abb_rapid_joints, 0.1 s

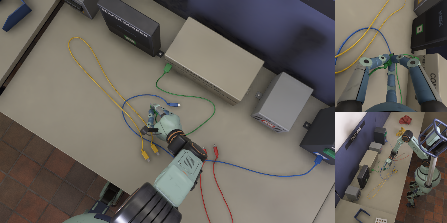R joints 11 37 118 87 50 -84, 480 94 85, 31 71 -64, 95 -20 24, 5, tips 0 -13 147, 6 3 145, -10 7 147. Torso joints 290. Base. Camera 391 -10 1184, 10 6 -99, 54 -84 0
MoveAbsJ [11.0,36.9,117.9,87.3,50.1,-83.8], vmax, fine, tool0;
g_MoveTo 5.5;
Set_thumb [0.0,-12.9,146.8];
Set_index [6.2,3.4,145.3];
Set_middle [-10.3,6.6,147.1];
Set_torso [289.9];
Set_base [0.0,0.0,0.0];

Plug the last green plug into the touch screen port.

MoveAbsJ [5.5,32.4,117.9,79.1,40.8,-64.6], vmax, fine, tool0;
g_MoveTo 10.7;
Set_thumb [-1.0,8.1,134.8];
Set_index [-12.8,-7.6,131.2];
Set_middle [13.7,-12.4,128.1];
